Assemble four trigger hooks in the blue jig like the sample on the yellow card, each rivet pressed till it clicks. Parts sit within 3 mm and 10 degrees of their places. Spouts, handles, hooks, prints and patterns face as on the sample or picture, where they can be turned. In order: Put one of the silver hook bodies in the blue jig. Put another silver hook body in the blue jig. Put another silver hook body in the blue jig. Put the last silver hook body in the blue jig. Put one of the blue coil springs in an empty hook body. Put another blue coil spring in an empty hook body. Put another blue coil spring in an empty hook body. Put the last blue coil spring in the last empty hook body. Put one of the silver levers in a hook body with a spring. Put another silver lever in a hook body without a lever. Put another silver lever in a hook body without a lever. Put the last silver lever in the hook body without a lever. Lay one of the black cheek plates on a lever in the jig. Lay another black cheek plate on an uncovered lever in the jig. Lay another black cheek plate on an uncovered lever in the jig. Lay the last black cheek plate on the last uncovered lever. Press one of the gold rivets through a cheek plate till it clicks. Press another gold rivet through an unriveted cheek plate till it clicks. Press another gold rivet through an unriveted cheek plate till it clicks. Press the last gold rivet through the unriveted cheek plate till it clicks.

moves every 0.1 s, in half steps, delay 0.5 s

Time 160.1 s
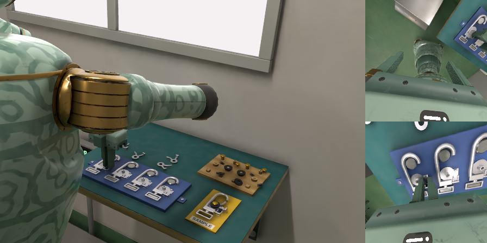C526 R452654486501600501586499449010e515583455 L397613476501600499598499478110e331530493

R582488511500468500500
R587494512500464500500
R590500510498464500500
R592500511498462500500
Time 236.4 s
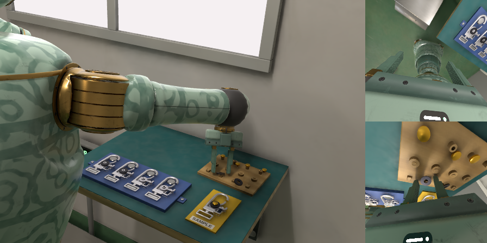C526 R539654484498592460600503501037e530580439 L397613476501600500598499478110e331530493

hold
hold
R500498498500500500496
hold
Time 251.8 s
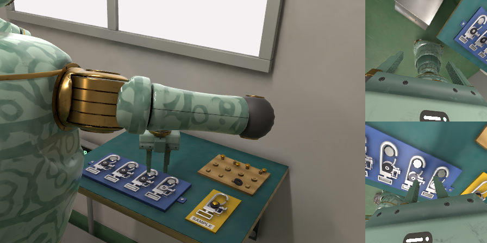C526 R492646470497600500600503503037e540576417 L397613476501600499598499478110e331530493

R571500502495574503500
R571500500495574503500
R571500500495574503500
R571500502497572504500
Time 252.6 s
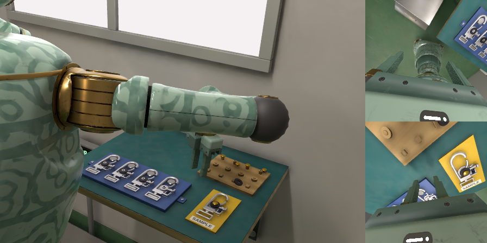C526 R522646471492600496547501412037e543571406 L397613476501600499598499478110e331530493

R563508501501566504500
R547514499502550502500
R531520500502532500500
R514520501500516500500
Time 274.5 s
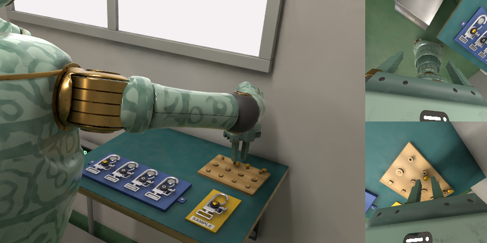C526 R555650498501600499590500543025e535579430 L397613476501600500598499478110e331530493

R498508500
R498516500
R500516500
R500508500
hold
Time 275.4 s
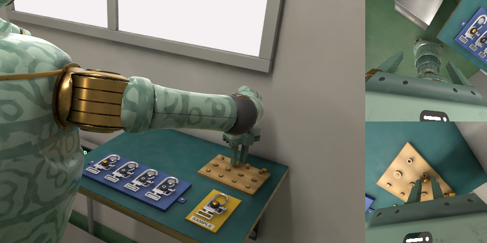C526 R555653498501600499590499543025e534581431 L397613476501600499598499478110e331530493

hold
hold
hold
R500482500
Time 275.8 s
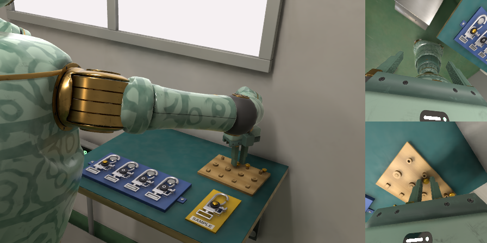C526 R555654498501600499590499543014e534581431 L397613476501600500598499478110e331530493

R498464500
R486458497
R469460492
R441470488e515476475
R418480483
R406490481
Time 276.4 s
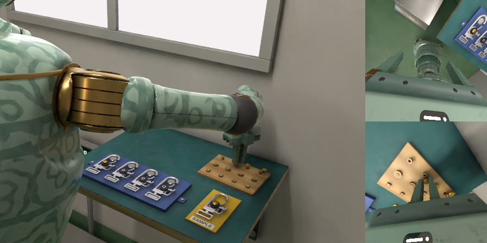C526 R555652498501600499590499543014e534580431 L397613476501600499598499478110e331530493

R400496479
R398500479
R396502479
R396500479
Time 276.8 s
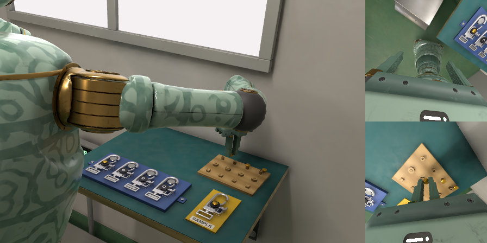C526 R546644496502600500591499542014e537576426 L397613476501600499598499478110e331530493

R396500481
R398500481
R398500479
R398500479
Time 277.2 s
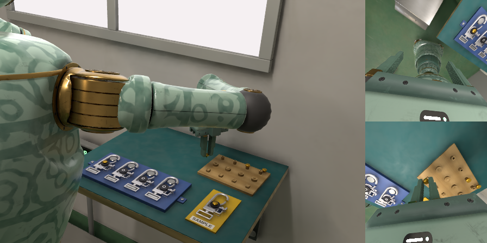C526 R525644492502600500591498542014e539575423 L397613476501600499598499478110e331530493

R398500481
R398500481
R400500481
R402504480
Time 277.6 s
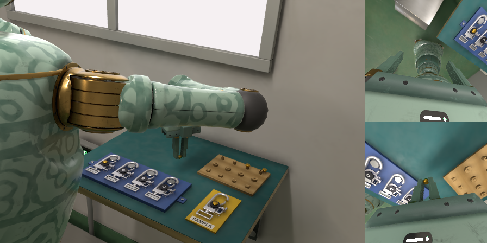C526 R504644488502600500591499542014e538575425 L397613476501600499598499478110e331530493

R410508481
R431516486
R455522491
R478522496
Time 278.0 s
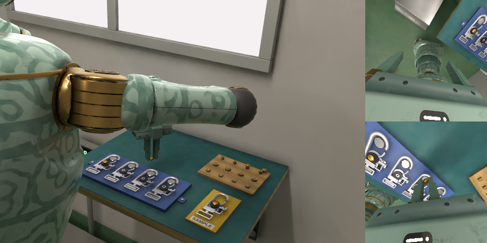C526 R482644484502600500591499542014e534577433 L397613476501600499598499478110e331530493

R495518497
R500510498
hold
hold
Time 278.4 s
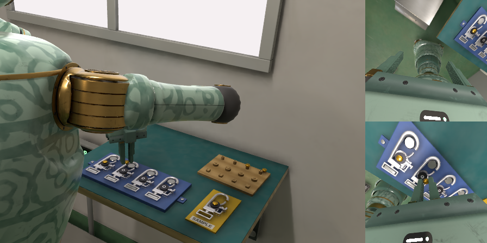C526 R467646481502600500591499542014e527580443 L396613476501600500598499478110e331530493

hold
R500500500
R500504500
R500506500
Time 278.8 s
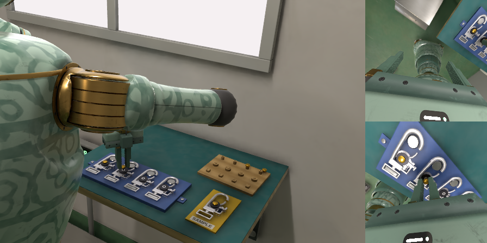C526 R464650480501600500591499543014e525582444 L397613476501600500598499478110e331530493

R500508498
R500510498
R500510500
R500508500
R500510498
R500514498
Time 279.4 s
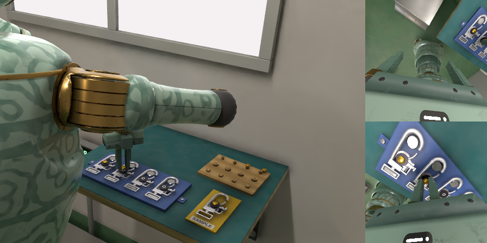C526 R464651480501600500591499543014e525583444 L397613476501600499598499478110e331530493

R500518498
R500522498500500500500
R500526498
R500530498
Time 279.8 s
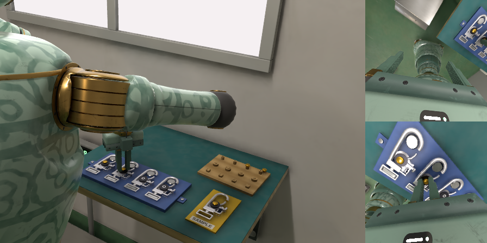C526 R464652480501600500590499543014e525584444 L396613476501600500598499478110e331530493

R500534498
R502502502500500500500
R500500500
hold
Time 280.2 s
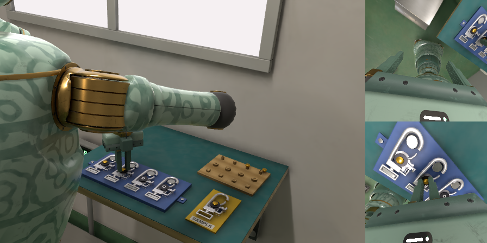C526 R464652480501600501590498543014e525584444 L396613475501600500598499478110e331530493

R500500500500500500500
hold
hold
R500500498500500500510
R500500498500500500508
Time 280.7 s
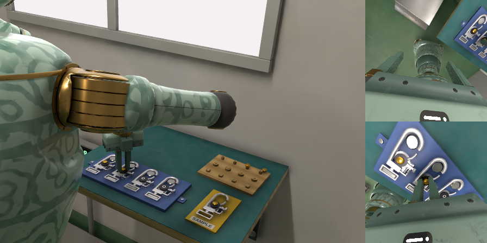C526 R464652480501600501590499543014e525584444 L397613476501600499598499478110e331530493

hold
R500490500
R500478500
R512472500500502500500
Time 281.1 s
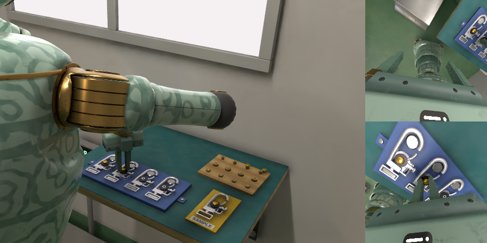C526 R464652480501600501590499543014e525584444 L396613476501600500598499478110e331530493

R528476502
R556482507500504500503
R582488511500506500500
R599494514500508500500
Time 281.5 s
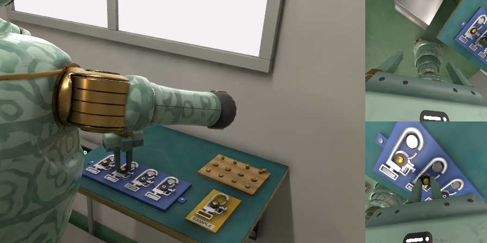C526 R464652480501600501590499543022e525584444 L397613476501600500598499478110e331530493

R607498514500508500500
R609500514500508500500
R609498514500508500500
R609498514500510500500
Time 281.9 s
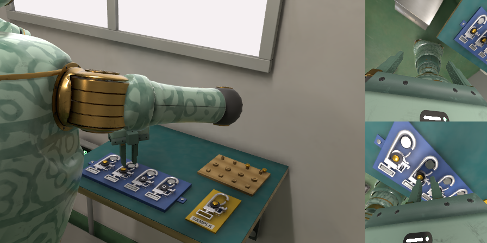C526 R470647481501600501591499541025e529580440 L396613476501600499598499478110e331530493

R607500516500510498500
R607500516500508498500
R609498516500508498500
R607500516500508500500
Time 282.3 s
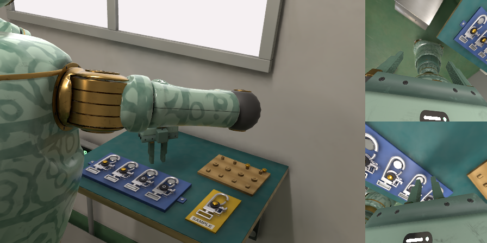C526 R492646484501600501593499536025e536577428 L397613476501600499598499478110e331530493

R609500514500508500500
R607500514500508498500
R607498516500508498500
R605500515500508498500
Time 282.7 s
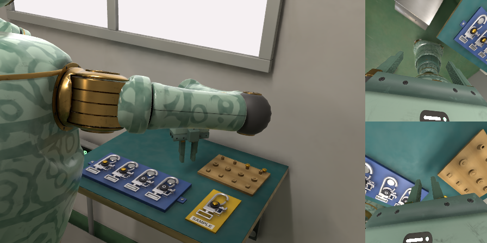C526 R515646488501600500595500530025e539576421 L397613476501600500598499478110e331530493

R599504516500508498500
R577508512500506498500
R551510509500504498500
R525512505
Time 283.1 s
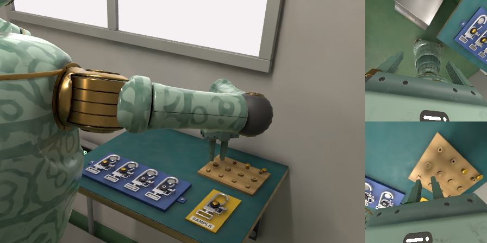C526 R538646491500600499597500524025e539576421 L397613476501600500598499478110e331530493

R507514504
R500510500
R498504500
hold
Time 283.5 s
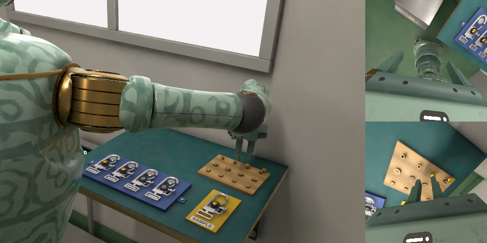C526 R559647494500600499598500519025e537577427 L397613476501600500598499478110e331530493

hold
hold
R500508500
R500516500
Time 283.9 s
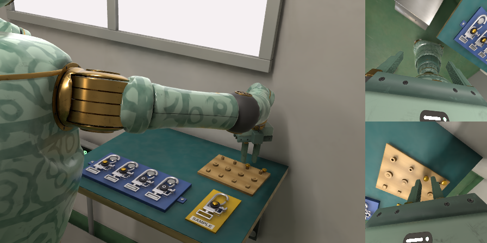C526 R562650495500600499598500518025e535579430 L397613476501600500598499478110e331530493

R500516500
R500510500
hold
hold
R500498500500500500482
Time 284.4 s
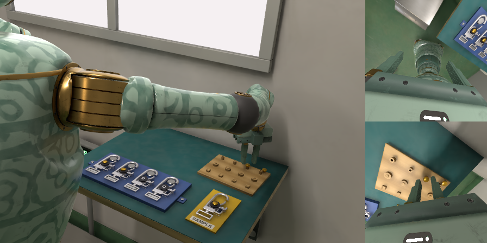C526 R562650495501600499598499518025e535579430 L397613476501600500598499478110e331530493

hold
hold
hold
hold
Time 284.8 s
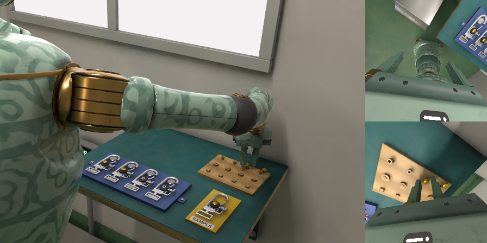C526 R562653495501600499598499518025e534581431 L397613476501600499598499478110e331530493

hold
R498482498
R496464497
R485460495e514474480
R468466489
R442476482
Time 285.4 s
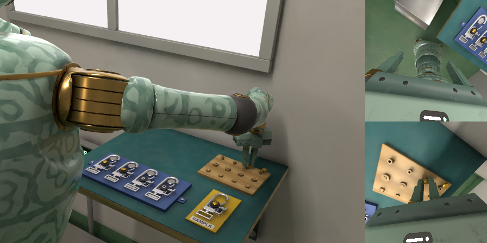C526 R562653495501600499598500518014e534581431 L397613476501600499598499478110e331530493

R417484475
R402490470
R396496468
R394500468
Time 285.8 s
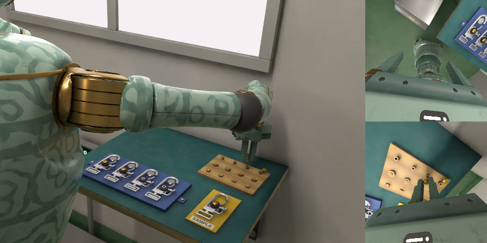C526 R560647494501600499598499518014e536577428 L397613476501600499598499478110e331530493

R394500468
R394500468
R394500468
R394500468
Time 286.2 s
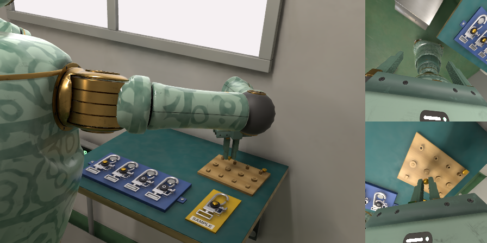C526 R543644489502600500598498518014e540574419 L397613476501600499598499478110e331530493

R394500468
R396502468
R394502468e489504534
R398504471
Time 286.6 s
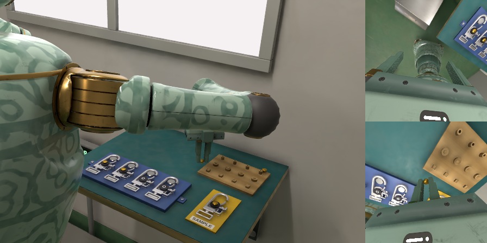C526 R521644482501600500598499518014e541574415 L397613476501600499598499478110e331530493

R406508472
R429518479
R454522486
R477522493
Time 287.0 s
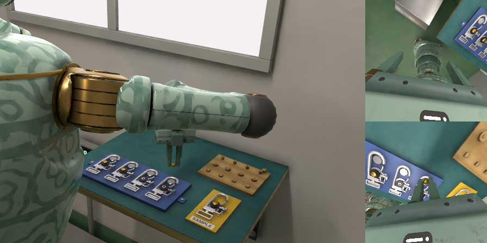C526 R499644476501600500598499518014e540575417 L397613476501600499598499478110e331530493

R493518496
R500510498
hold
R500500500
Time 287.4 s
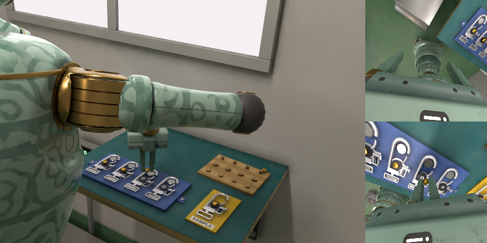C526 R482647471501600500598499518014e537577426 L396613476501600499598499478110e331530493

hold
hold
hold
hold
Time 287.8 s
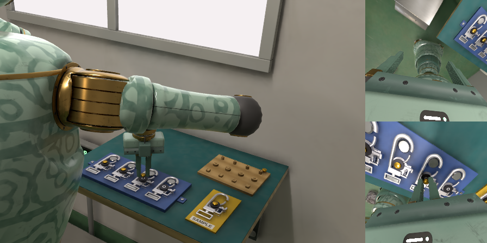C526 R480650470501600500598499518014e536580427 L397613476501600500598499478110e331530493

R500502500
R500504500
R500506498
R500508498
R500510500
R500510500
R500510498
R500512498
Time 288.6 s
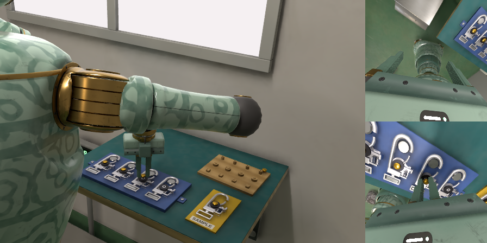C526 R480651470501600500598499518014e536580427 L397613476501600499598499478110e331530493

R500516498
R500522498
R500526498
R500530498
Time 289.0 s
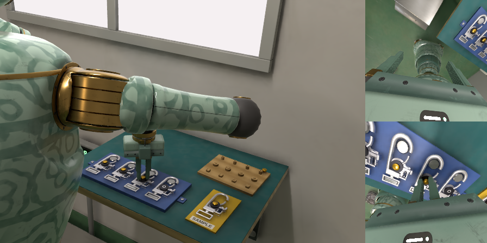C526 R480652470501600500598499518014e536581427 L396613476501600500598499478110e331530493

R502534498
R502502502500500500500
R502500500
R500502500
